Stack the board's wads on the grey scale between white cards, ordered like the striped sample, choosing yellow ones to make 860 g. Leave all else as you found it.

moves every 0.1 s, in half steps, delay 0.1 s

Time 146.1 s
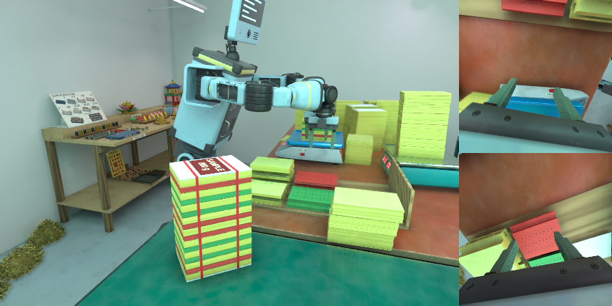C515 R593574534499600498590500457073e524516504 L599574577501600502410500544075e588512652

R516568478500468500500 L469570473498470500500
R510542492500480498500 L482542488500482500500
R504514498 L496512498500494500500
R500500500
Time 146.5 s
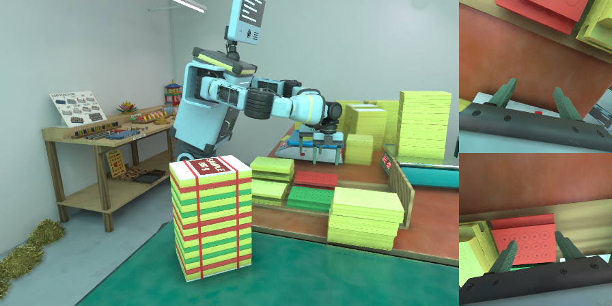C515 R596587529499600499597500477076e525522505 L593587571501600502403500523075e584520646

L500500500
hold
B503495495
B507487486
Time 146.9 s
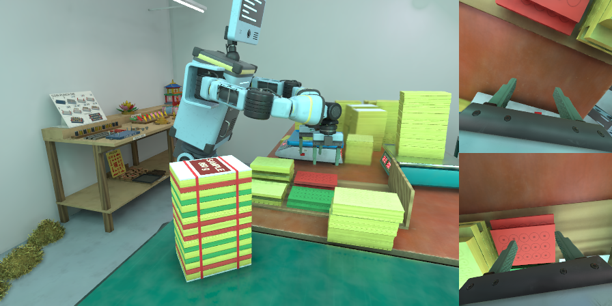C515 R596587529500600498597500478076e525522505 L593587571500600502403500523075e584520646

B510479478
B512474474
B513473473
B512476476
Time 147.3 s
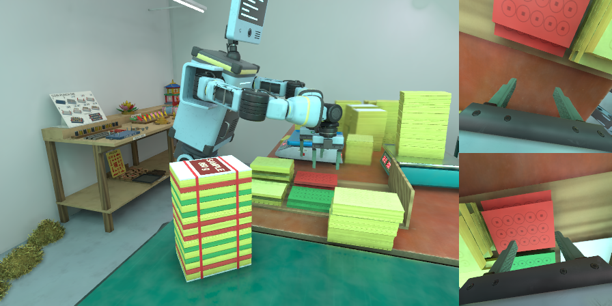C515 R592587516500600498596500473076e518522494 L591587559500600502404500528075e585520631

B508483483
B504492492
hold
hold
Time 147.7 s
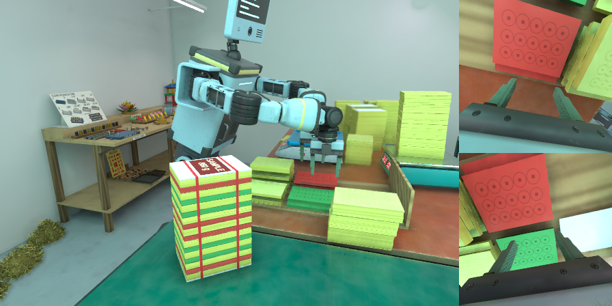C515 R586588498500600499594500467076e512522483 L587588541501600502406500534075e586520616

hold
hold
hold
hold
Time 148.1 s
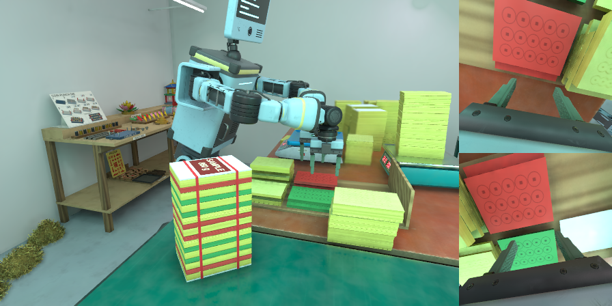C515 R586587500500600498594500467076e512522484 L587587542501600502406500534075e586520617

hold
hold
hold
hold
R498532504 L496530498
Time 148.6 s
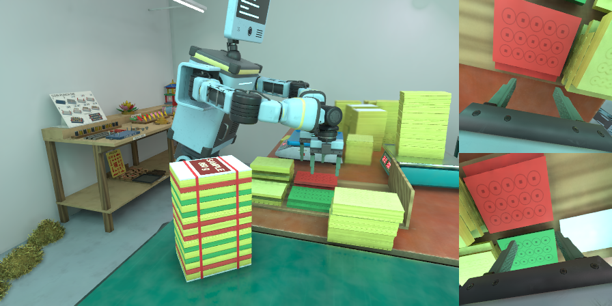C515 R586587499500600498594500467076e512522483 L587587542501600502406500534075e586520617

R496562508500502500500 L494560498500502500500
R496564506 L496562498
R500542502 L500542498
R504522508 L496522490
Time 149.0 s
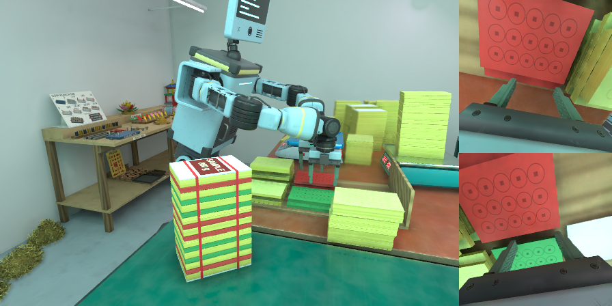C515 R585598500499600499594500466076e512527485 L586598541500600502406500535075e584525616

R506508516 L492508482
R506500518 L492500482
R504500518 L492500486
hold
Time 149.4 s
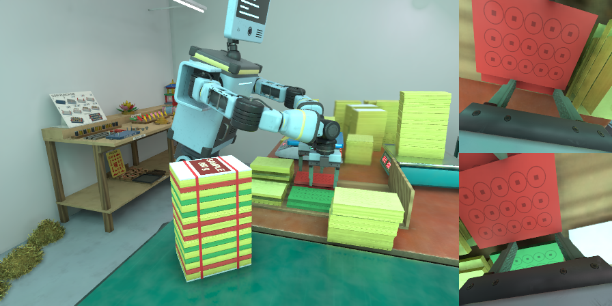C515 R586600502499600497594500466076e514528486 L586600539501600503406500534075e581527613

R504496516 L494496490
R504482514 L496480492
R502462516502502498500 L498460498496504502500
R503440530502506498500 L502440514496506502500
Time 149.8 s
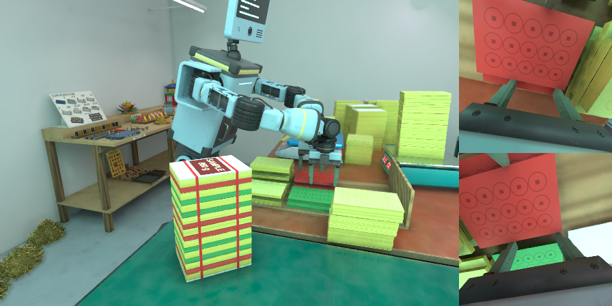C515 R586598503499600497594500466076e514528486 L585597539501600503406500534075e580526612

R505426546504508500500 L505426532498508502500
R507424560504508500500 L509426548498510502500
R507428572502508498500 L511428560498510502500
R506432578502508498500 L513430566498508502500
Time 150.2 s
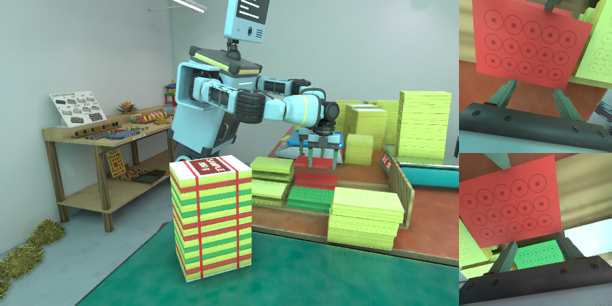C515 R587583512499600497592500461076e516522486 L588583548501600502408500539075e589518621

R508434580502508500500 L513432570498508502500
R508436584502508500500 L513436572498508502500
R510438586502506500500 L514438574500508500500
R510440586504506500500e541468533 L514440576500508500500
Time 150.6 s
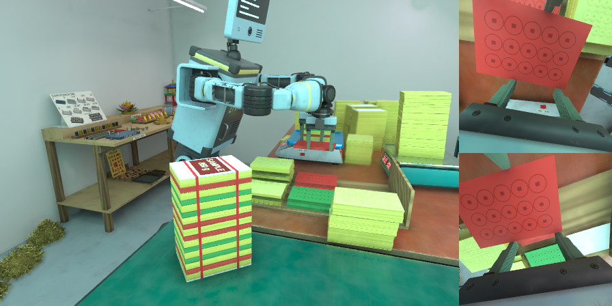C515 R588571526499600497590499456076e522517490 L591571562501600502410500543075e599510637

R508442586504506500500 L512442576498508502500
R508444588502506500500 L512444578498508502500
R510444590502506498500 L514442580
R510444590502506498500 L514444580500506502500
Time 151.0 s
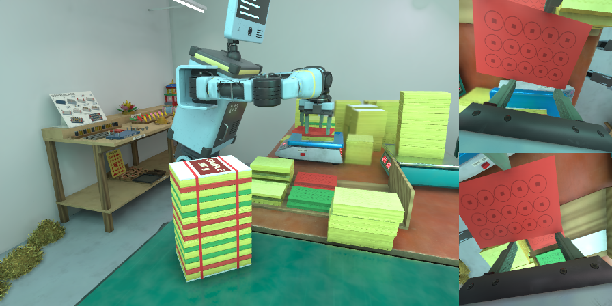C515 R591557546499600498588500452076e531511498 L595557581501600502412500548075e604503654

R508444588502506500500 L514446578500508500500
R508448584502504500500 L512450574498506500500e496472578
R508454578502504498500 L511452568
R505472550 L505470542
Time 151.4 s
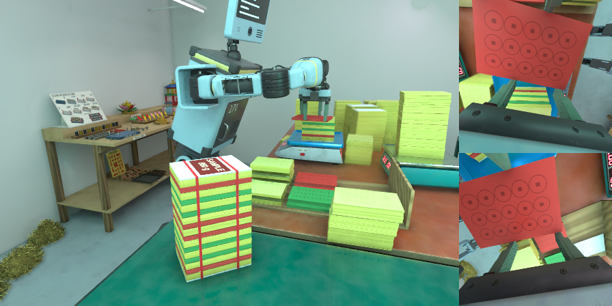C515 R593546564499600498586500449076e540504509 L598546599501600502414500551075e605498672

R502490520 L500490512500502502500
hold
hold
hold
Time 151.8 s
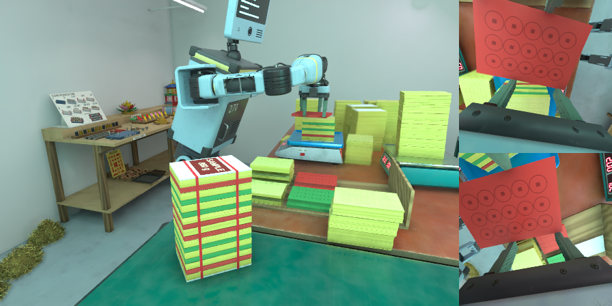C515 R593544567499600498585500448076e542502514 L598544602501600502415500552075e604496678

hold
B501500505
B504500519
B508500537
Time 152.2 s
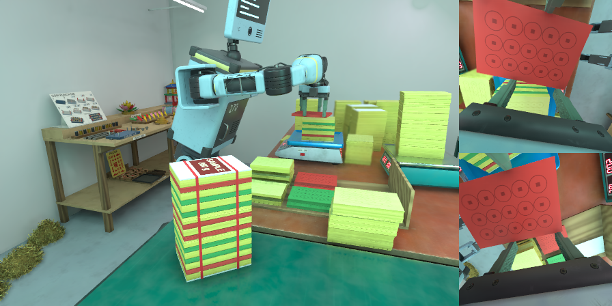C515 R594543569499600498586500449076e543502514 L599543604501600502414500551075e604496678

B511501550
B512501554
B511501548
B508500534
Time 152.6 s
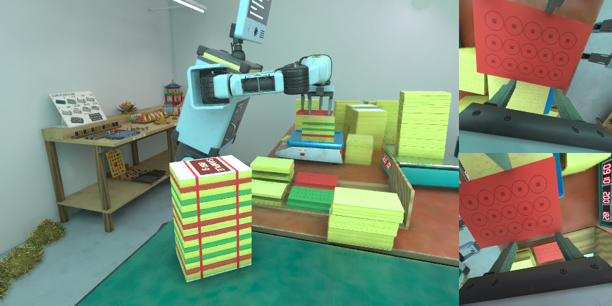C515 R604544584499600498593500462076e560502521 L604544619500600502407499537075e598496692

B503500516
hold
hold
hold
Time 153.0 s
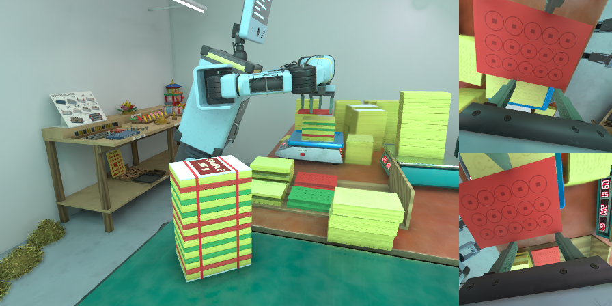C515 R607543589499600498594500467076e568502526 L605543624500600502406499533075e595496699

hold
hold
hold
hold
R517500534 L515500526
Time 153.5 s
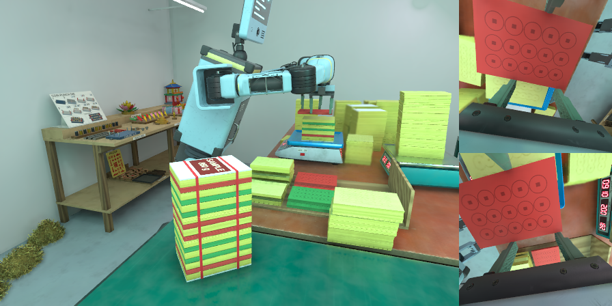C515 R607543589499600498594500467076e568502526 L605543624500600503406499533075e595496699

R537504567 L535504559
R544510585 L544510575
R542516583 L544518575
R533526565 L533526557
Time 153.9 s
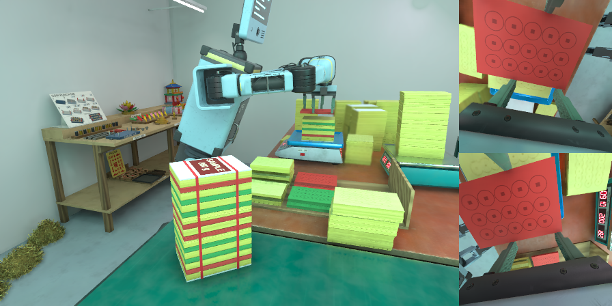C515 R613545600499600498594500466076e571502538 L611545635500600502406499533075e592498707

R523534544 L521534536
R512534524 L512534516
R504526510 L504526504
R498514498 L502514506
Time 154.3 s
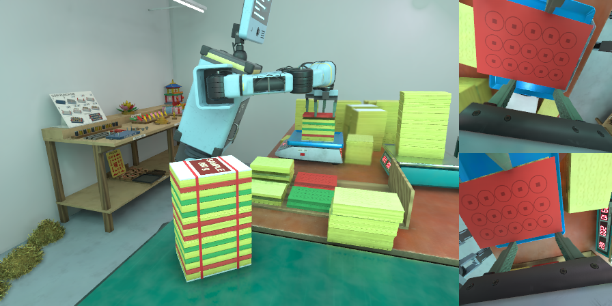C515 R619551609499600498594500466076e572505550 L617551644500600502406499534075e589503715

R494504488 L504504512
R494500482 L506500518
R494498480 L504496516
R490478478 L496478498e498484502
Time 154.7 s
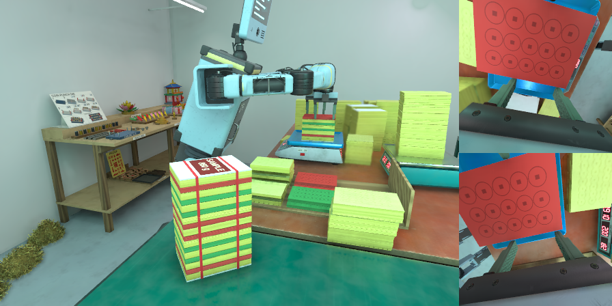C515 R618553607500600498594500466076e572506547 L618553647500600502406500534075e588504716

R485458470500498500500 L484458478500498500500
R471462447500496500500 L467462449
R458480425 L454478427500498500500
R452494415500498502500 L448494415500496500500
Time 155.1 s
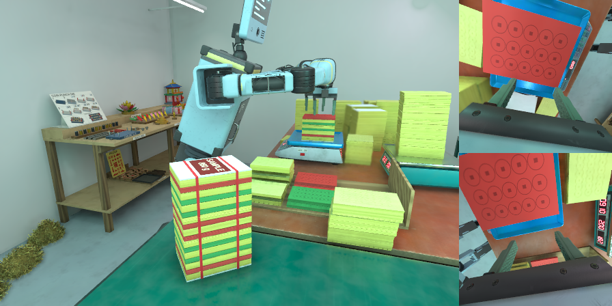C515 R614547600500600498595499468076e571503538 L614547642500600502406500533075e589500713

R452502415 L448500415
R452508417500498502500 L448506419500498500500e525492429
R452512417 L448512417500498500500e524492422
R452516415500498502500 L448516415500498500500e520492420
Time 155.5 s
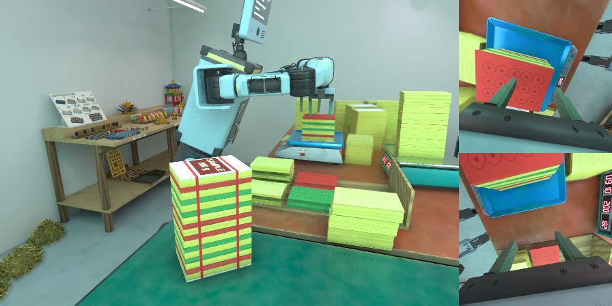C515 R603547581500600498595500469076e565505517 L603546624501600502405500531075e595498699

R452518415 L450516417e516498420
R452520417500498500500 L450520419500498500500
R452524417500496500500 L448524419
R454524419 L448524419498498502500
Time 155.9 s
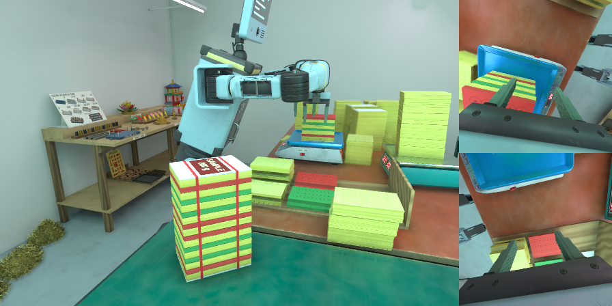C515 R594550565500600498595500470076e554508498 L593550608501600502405500530075e599498681

R454528419500498502500 L450528421498498502500
R454532419 L452532421500498500500
R456534421500498500500 L452534423500498500500
R456538423500498500500 L452538425500498500500
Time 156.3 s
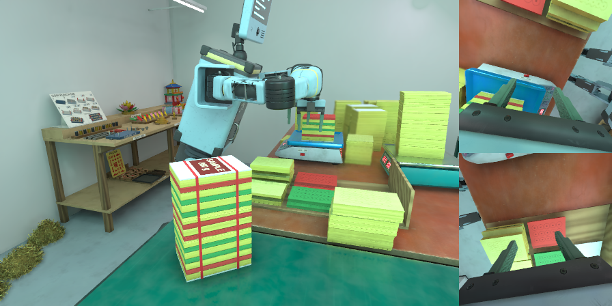C515 R582557545500600499596500472076e538512483 L580557588500600502404500528075e599501661

R458544425 L454542425498498500500
R459550429500498502500 L455550429498498500500
R461558435500496500500 L459558435
R471568449 L467566449500498500500
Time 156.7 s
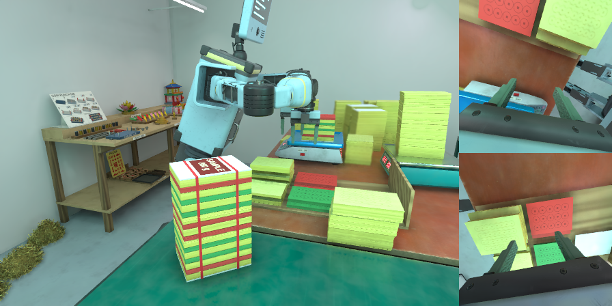C515 R572566528500600499596500474076e520515473 L570566571500600502404500526075e594507643

R481570464498498500500 L477568466
R490544482e484504496 L488544484498498500500
Le498500496
R502498502500500500500
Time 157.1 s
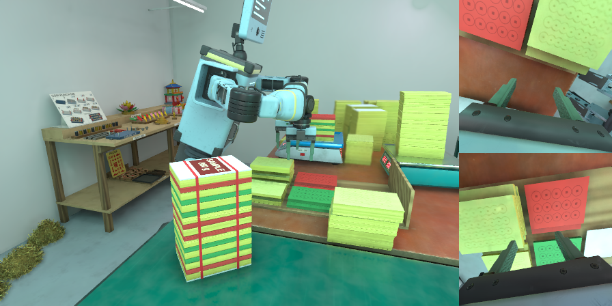C515 R567580520500600498597500475076e510518470 L564579563500600502403499525075e590514634

hold
L500502500
B499497499
B496491497
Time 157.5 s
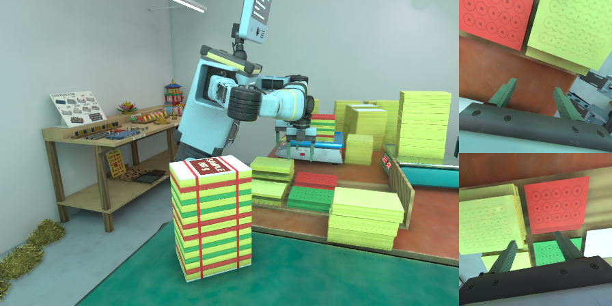C515 R567579520500600498597500475076e510518470 L564579563500600502403500525075e590513634

B494485495
R496500496 B492480493
B490476492
B488472491
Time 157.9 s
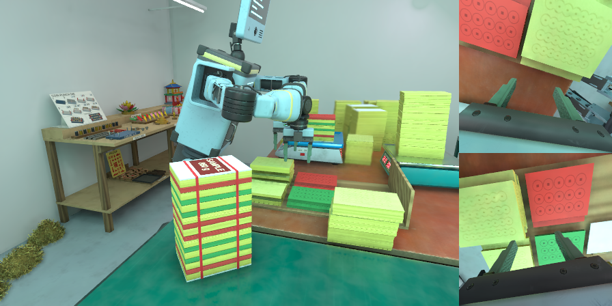C515 R562579514500600498597500474076e505518465 L560579557500600502404500526075e586513627

B487468489
B486466488
B485465488
B485465489
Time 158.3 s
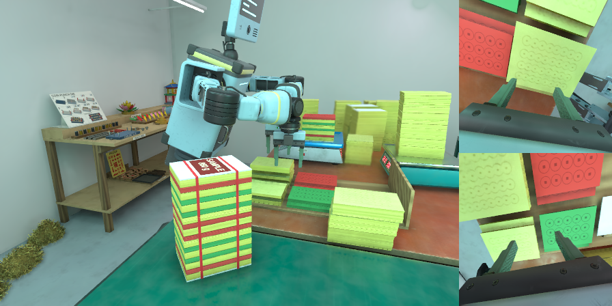C515 R551579499500600498596500471076e491518453 L549579543500600502404500529075e578513612

B486467489
B488470489
B489473490
B490476492
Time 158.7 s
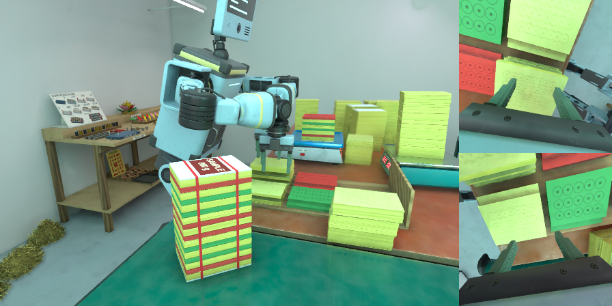C515 R538579486500600498595500468076e476518440 L539579529500600502405500532075e569513596

B492481494
B495487496
B497492497
L504500502500500500500
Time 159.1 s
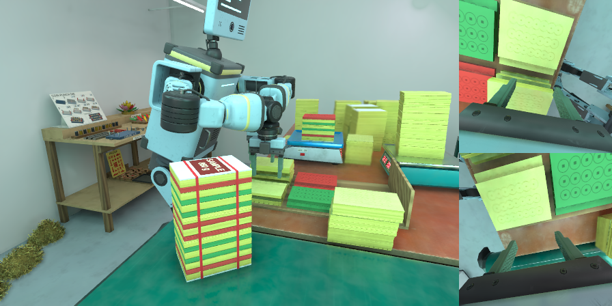C515 R529579475500600498594500466076e467518432 L530579519500600502406500535075e563513587

hold
hold
hold
hold
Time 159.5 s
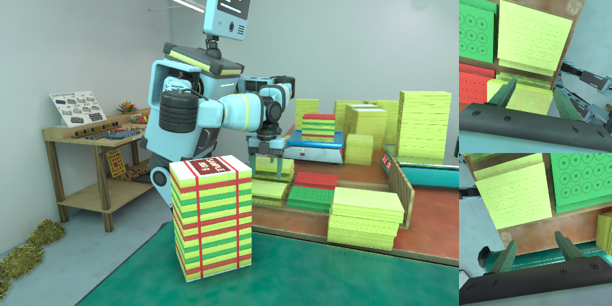C515 R528579475500600498594500466076e466518432 L530579518500600502406500535075e562513586

hold
hold
hold
R500532502 L498532496
